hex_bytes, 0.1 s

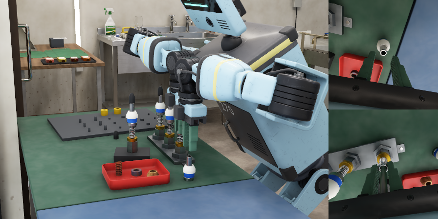R 53 429 1396, 0 100 0, 34 0 -94, 18. L 74 426 1240, 0 100 -1, 34 -1 -94, 32. Base. Camera 531, 0 25 97, 100 -1 0

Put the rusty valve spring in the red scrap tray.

8018007AC800800800BB57FF7FF871800800800B54800800800
